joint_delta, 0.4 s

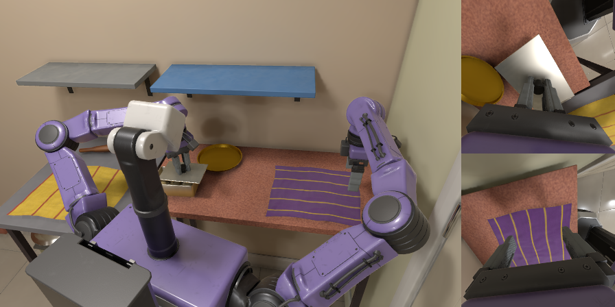R joints 145 41 43 79 -14 -115 -43, 537 -314 909, 0 0 -100, -97 -24 0, 94. L joints 150 53 61 118 92 114 -100, 378 191 894, 0 -1 -100, -87 50 -1, 21. Torso joints 486. Base. Camera -252 -359 1536, 70 40 -59, 46 -89 -6

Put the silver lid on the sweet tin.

R500500500500499500500500 L533557457520455536492479 B500500500
